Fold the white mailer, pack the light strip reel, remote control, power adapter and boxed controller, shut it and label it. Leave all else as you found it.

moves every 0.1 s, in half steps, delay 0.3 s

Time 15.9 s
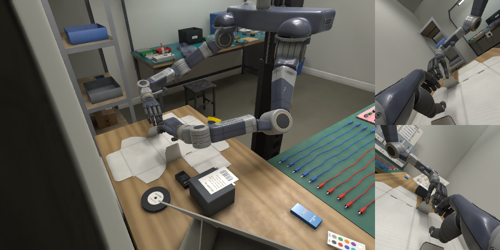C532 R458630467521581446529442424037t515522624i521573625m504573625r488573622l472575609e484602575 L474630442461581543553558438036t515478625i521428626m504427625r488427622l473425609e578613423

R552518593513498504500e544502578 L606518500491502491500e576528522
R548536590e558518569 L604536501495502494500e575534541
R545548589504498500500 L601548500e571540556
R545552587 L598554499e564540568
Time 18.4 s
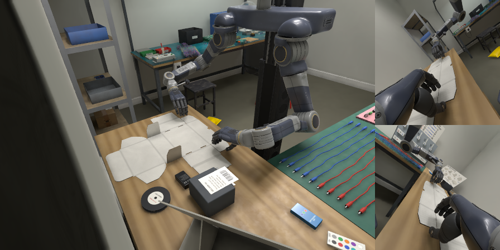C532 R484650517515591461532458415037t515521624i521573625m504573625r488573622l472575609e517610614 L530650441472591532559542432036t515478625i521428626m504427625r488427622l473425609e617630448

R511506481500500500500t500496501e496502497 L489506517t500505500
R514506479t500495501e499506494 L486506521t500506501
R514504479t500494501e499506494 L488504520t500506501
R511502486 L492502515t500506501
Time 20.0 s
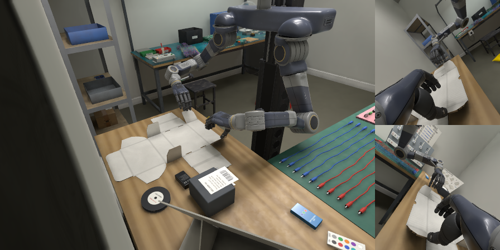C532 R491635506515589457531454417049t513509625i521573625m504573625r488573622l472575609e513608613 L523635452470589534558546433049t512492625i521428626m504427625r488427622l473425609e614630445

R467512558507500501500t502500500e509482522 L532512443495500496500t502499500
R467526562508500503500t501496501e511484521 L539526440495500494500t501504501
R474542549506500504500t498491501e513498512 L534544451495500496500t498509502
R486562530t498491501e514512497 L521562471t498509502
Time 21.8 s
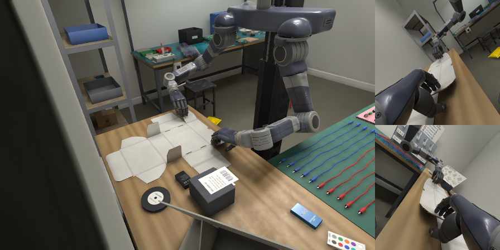C532 R485650516515590460532457416037t516521624i521573625m504573625r488573622l472575609e517610613 L529650441472590533559543432036t515479624i521428626m504427625r488427622l473425609e617630447

R511500486 L491498518
R516498478 L488498524
R515498477 L486500525
R517486476 L487486527
R516462474497500499500 L487462527501500502500
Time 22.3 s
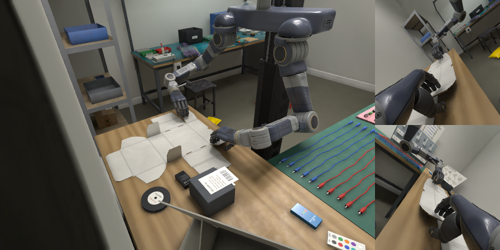C532 R486650514515590460532457416037t516521624i521573625m504573625r488573622l472575609e517611613 L528650444472590533559543432036t515479624i521428626m504427625r488427622l473425609e616631448

R519448470492500497500e487494497 L484450531505500504500
R525452465488500495500 L482454539509500509500
R530466458486500494500 L476466546513500512500
R534482451483500493500 L472480550515500512500e489510526
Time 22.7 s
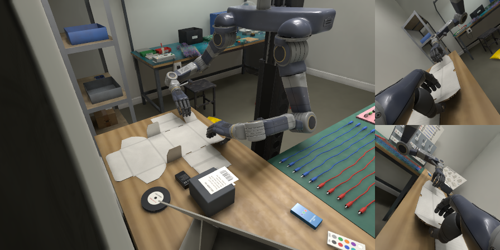C532 R489645508516590459532456416037t516521624i521573625m504573625r488573622l472575609e515611612 L524645450471590533559544432036t515479624i521428626m504427625r488427622l473425609e615631449

R534498449481500494500t500501500 L471498553515500512500e490512537
R534514449481500494500 L472514555514500513500t500498500e486514552
R529530456483502493500 L475530549514500513500e485514559
R523544466484502495500t500502500 L481544537513500512500
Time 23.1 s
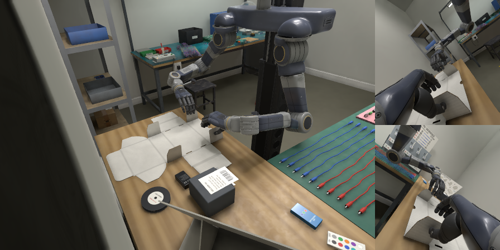C532 R496639498520584449530445422038t515520624i521573625m504573625r488573622l472575609e515614608 L518638460464584542555555437038t515480625i521428626m504427625r488427622l473425609e612633452

R516538478487500497500 L489540523509500509500
R508518489 L497520511505500504500
R500484500503500501500 L502484499499500498500
R496444506509500504500e462472522 L504444491492500493500
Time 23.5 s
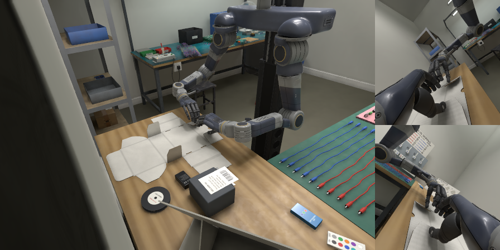C532 R501646489523576439527434429037t515521624i521573625m504573625r488573622l472575609e522622601 L512646470457576549549565442036t515479625i521428626m504427625r488427622l473425609e609636464

R484420508513500504500e439456526 L502422481488500490500
R468420507513500504500e432452517 L493420468491500491500
R446442518512500505500t500499500e440454510 L491440444492500493500t500501500
R429470536512500505500e456460511 L497468419490498494500
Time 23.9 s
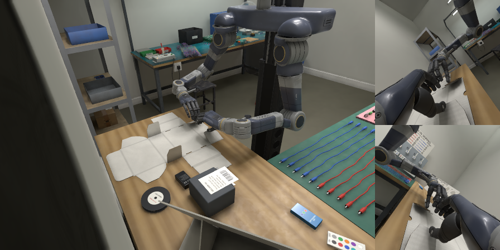C532 R501639489522578441528437427036t515522624i521573625m504573625r488573622l472575609e520621601 L512639469459578547551562441035t515478625i521428626m504427625r488427622l473425609e609635462

R418494551511500503500e467464510 L506492402489498492500
R415508557512500505500e471468508 L511506398491500491500
R414514560513500504500e471468506 L512514395491500491500
R415516562513500504500e471470501 L513518394489500492500
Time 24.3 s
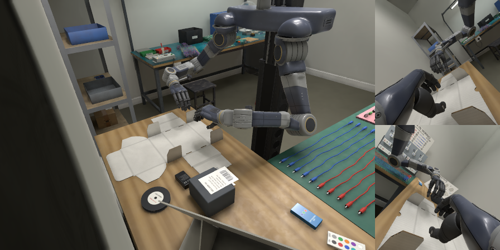C532 R487629495519584450530446421037t515521624i521573625m504573625r488573622l472575609e507611605 L511629454465584541555554436036t515479625i521428626m504427625r488427622l473425609e609628439

R417522562511500503500e475474499 L517524397490500494500
R424534566506500504500e480482497 L522534403493500495500
R431546567505500504500e486490494 L527544408
R438554568e487496488 L531552412
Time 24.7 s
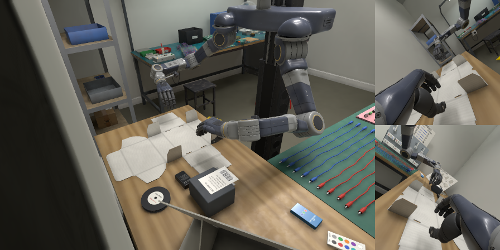C532 R468633509517589458532454417037t515521624i521573625m504573625r488573622l472575609e501604606 L514632430470589535558546432036t515479625i521428626m504427625r488427622l473425609e608620426

R456542554 L526544433497500499500
R481520525 L514520470
hold
hold
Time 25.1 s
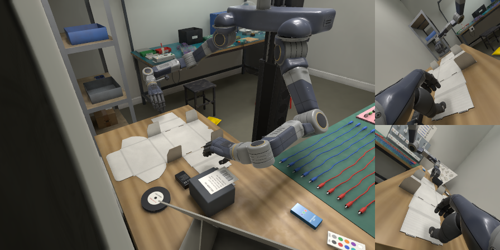C532 R452643523515590460532457416037t515521624i521573625m504573625r488573622l472575609e498602605 L520643410472590533559543432036t515479625i521428626m504427625r488427622l473425609e607614420

hold
L501500502
hold
L501502502
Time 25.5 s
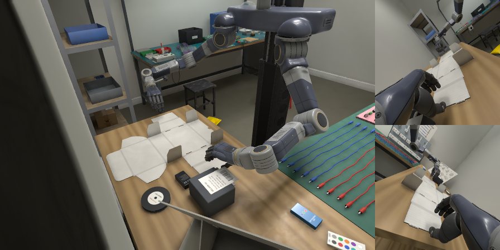C532 R451644525515590460532457416037t515521624i521573625m504573625r488573622l472575609e497602604 L521644408472591532559542431036t515479625i521428626m504427625r488427622l473425609e606613419

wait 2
L501498502
hold
R503502501 L501500502
R503514501 L501514502
R504528500 L504528503
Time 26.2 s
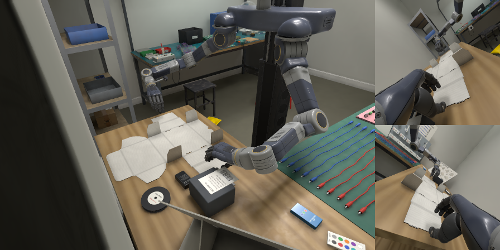C532 R451644525515591460532457416037t515521624i521573625m504573625r488573622l472575609e497602604 L520644408472591532559542431036t515479625i521428626m504427625r488427622l473425609e606613419

R506532499 L504534503
R506532499502502499500 L502532504
R504518500 L502518504
R504508500 L502508504
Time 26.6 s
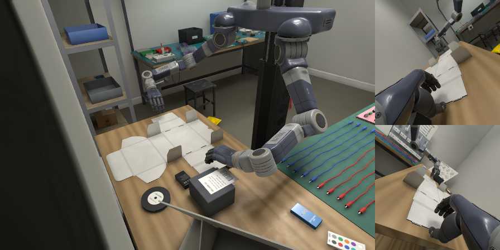C532 R452649525515590460532457416037t515521624i521573625m504573625r488573622l472575609e497603603 L521649409472591532559542431036t515479625i521428626m504427625r488427622l473425609e606614420

R507506492 L495508512
R511506483t501497501 L489506519502500499500t501504501
R514506479t501496501e499502498 L489506522
R514506479 L489506522t501505501
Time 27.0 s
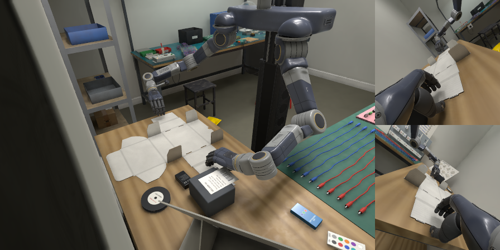C532 R452651525515591461532458415035t514523624i521573625m504573625r488573622l472575609e498605602 L521651409472591531559542431034t514476624i521428626m504427625r488427622l473425609e605615421

R511502486t501495501 L493502517
R507500492 L497500511
R506492495t503500500 L497492508
R506482495t503501500 L499482507t503499500e504494494
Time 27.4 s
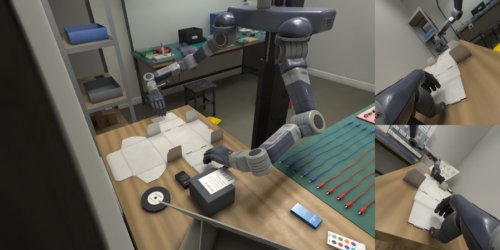C532 R454651522514591461532459415038t514520624i521573625m504573625r488573622l472575609e498604603 L519650412472591531559542431038t514480624i521428626m504427625r488427622l473425609e605616422

R506468495t502502500 L497468508t502498500
R511456490t501505500 L497456513t502495500
R515452481497500499500t501507500 L493452522t502493499
R518452473495500498500t502510499e493488504 L485452528503500501500t502491499
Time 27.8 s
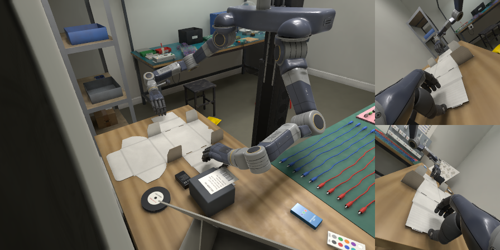C532 R454648520515591461531459415042t515516625i521573625m504573625r488573622l472575609e498604603 L518648413473591532559542431042t515484625i521428626m504427625r488427622l473425609e605616422

R523456466492498497500t502513499 L479458538506500504500t502487499
R528464459491498496500t502515498 L475464544508500507500t502485498
R532476452488500495500t502518498 L474476549512502510500t502482498
R531490451486500494500t503519498 L472490550512502510500t503480498e492516515
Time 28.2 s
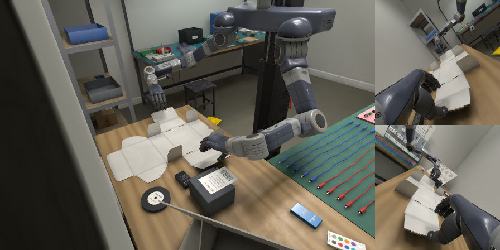C532 R457638517515590460531457415047t515511625i521573625m504573625r488573622l472575609e498602605 L516638417472591532559542432046t515489625i521428626m504427625r488427622l473425609e606615421

R520504465t503513498 L478504536510500506500t503485498
R506502490 L494502510t501495500
R490484525500496500500t499494501 L518486477500504500500t499506501
R476476550504490503500t498491501e481468507 L534478453495510498500t498509502
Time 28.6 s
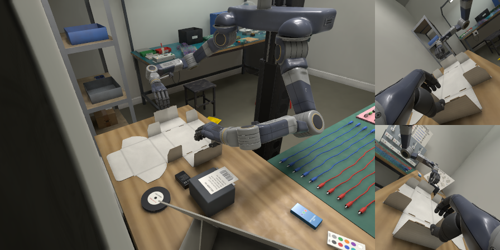C532 R463632508518587454531450419029t516529623i521573625m504573625r488573622l472575609e498603603 L511632427468587537557549434029t516472623i521428626m504427625r488427622l473425609e604617422

R470494556501486502500t498492501e477470498 L536492448497514499500t498509501
R472518550496482497500t499496501 L531516451503516501500
R476540541493482495500 L526540458509518504500
R481552537490484494500 L522552464510518506500
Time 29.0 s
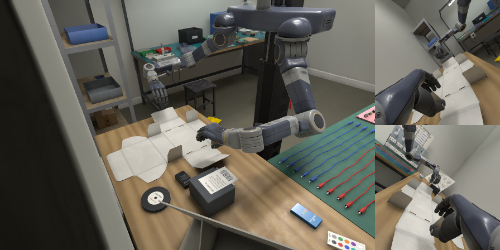C532 R459630514519587455535451420034t516524624i521573625m504573625r488573622l472575609e496601604 L514630420470587538554549431033t516476624i521428626m504427625r488427622l473425609e604615420

R482558536490482494500 L522556469510518506500
R485554532490484494500 L521554471510516506500
R491532518494490496500 L511532483506510504500
R498510505 L504508495
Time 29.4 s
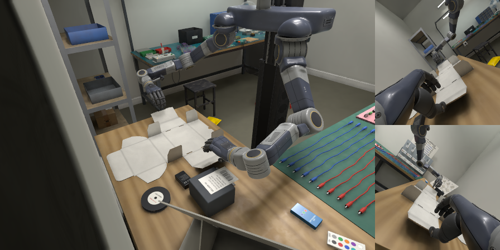C532 R454639523529583453543445428037t515521624i521573625m504573625r488573622l472575609e493601599 L520639411473583548542555428036t515479624i521428626m504427625r488427622l473425609e599610416

hold
hold
L503500501
hold
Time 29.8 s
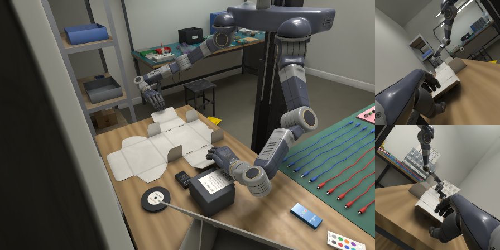C532 R452645526534580451546441434037t515521624i521573625m504573625r488573622l472575609e488601591 L522645408474581553536559428036t515479624i521428626m504427625r488427622l473425609e593607414

R504494498t500496500i500504500m500503500r500504500l500504500 L500496504t500504500i500496500m500496500r500496500l500497500
R510486493 L499486512
R517492485r500503500e502500508 L496490518l500497500
R519510477 L489508526
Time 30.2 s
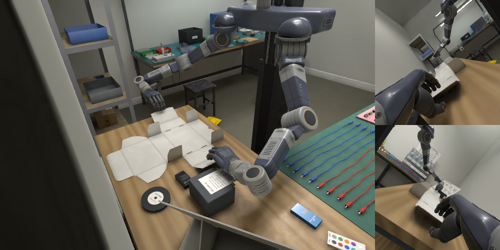C532 R452645526534581452546441433037t515521624i521573625m504573625r488573622l472575609e488601591 L522645409474581553536559428037t515479624i521427626m504427625r488427622l473425609e593607414

R514516479 L488516524e498508505
R508508489 L495510512
hold
L503498501
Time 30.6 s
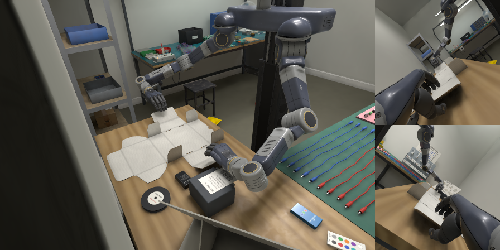C532 R455645522534581452546441433044t515518624i521576625m504576625r488577622l472579609e489602593 L520645413474581552537559428044t515483624i521424626m504423625r488423622l472421609e594610416

hold
hold
hold
hold
